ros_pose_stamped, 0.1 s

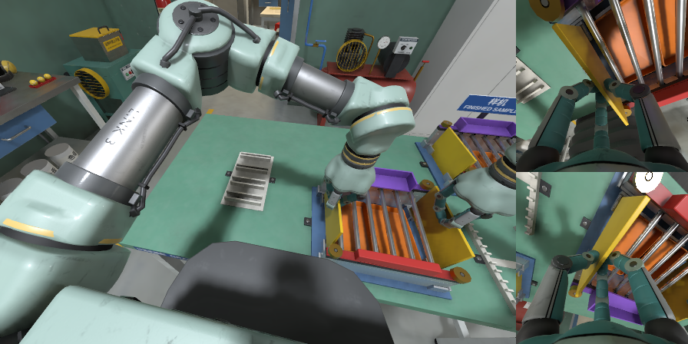R 392 -373 929, 1 -2 -100, 0 100 -2, 1, tips 0 -12 146, 4 4 146, -6 4 145. L 390 -125 931, 1 -3 -100, 0 -100 3, 1, tips 0 11 147, 5 -5 146, -5 -5 145. Base. Camera 103 12 1331, 65 13 -75, 19 -98 0
right_pose: {position: {x: 0.3922, y: -0.3735, z: 0.9294}, orientation: {x: -0.001, y: 1.000, z: -0.008, w: 0.004}}
right_gripper: {position: 0.0006}
right_thumb: {thumb_x: 0.0000, thumb_y: -0.0124, thumb_z: 0.1458}
right_index: {index_x: 0.0045, index_y: 0.0035, index_z: 0.1456}
right_middle: {middle_x: -0.0057, middle_y: 0.0037, middle_z: 0.1448}
left_pose: {position: {x: 0.3903, y: -0.1252, z: 0.9312}, orientation: {x: 1.000, y: -0.002, z: 0.007, w: 0.014}}
left_gripper: {position: 0.0009}
left_thumb: {thumb_x: 0.0000, thumb_y: 0.0111, thumb_z: 0.1465}
left_index: {index_x: 0.0050, index_y: -0.0049, index_z: 0.1456}
left_middle: {middle_x: -0.0053, middle_y: -0.0049, middle_z: 0.1453}
base: {forward: 0.0000, left: 0.0000, turn_left: 0.000}

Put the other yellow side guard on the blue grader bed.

right_pose: {position: {x: 0.3919, y: -0.3727, z: 0.9233}, orientation: {x: -0.002, y: 1.000, z: -0.008, w: 0.005}}
right_gripper: {position: 0.0211}
right_thumb: {thumb_x: 0.0000, thumb_y: 0.0092, thumb_z: 0.1324}
right_index: {index_x: -0.0213, index_y: -0.0124, index_z: 0.1229}
right_middle: {middle_x: 0.0190, middle_y: -0.0108, middle_z: 0.1244}
left_pose: {position: {x: 0.3901, y: -0.1245, z: 0.9254}, orientation: {x: 1.000, y: -0.002, z: 0.007, w: 0.015}}
left_gripper: {position: 0.0227}
left_thumb: {thumb_x: 0.0000, thumb_y: -0.0126, thumb_z: 0.1317}
left_index: {index_x: -0.0200, index_y: 0.0112, index_z: 0.1236}
left_middle: {middle_x: 0.0195, middle_y: 0.0112, middle_z: 0.1234}
